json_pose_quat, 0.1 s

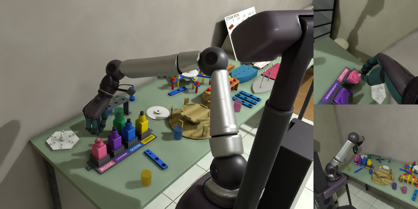R 533 142 159, -2 0 -100, -6 100 1, 7, tips 15 35 125, 24 55 126, 6 59 126, -10 42 58, -22 41 52. Base. Camera -188 667 880, 54 -63 -56, -74 -67 5
{"arm": {"position": [0.533, 0.142, 0.159], "rotation": [0.008, 0.029, -1.000, -0.002], "gripper": 0.007, "thumb": [0.015, 0.035, 0.125], "index": [0.024, 0.055, 0.126], "middle": [0.006, 0.059, 0.126], "ring": [-0.010, 0.042, 0.058], "little": [-0.022, 0.041, 0.052]}, "base": [0.000, 0.000, 0.000]}

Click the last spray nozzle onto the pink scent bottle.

{"arm": {"position": [0.532, 0.142, 0.157], "rotation": [0.004, 0.024, -1.000, -0.010], "gripper": 0.000, "thumb": [0.015, 0.044, 0.123], "index": [0.023, 0.053, 0.124], "middle": [0.006, 0.054, 0.124], "little": [-0.021, 0.040, 0.053]}}
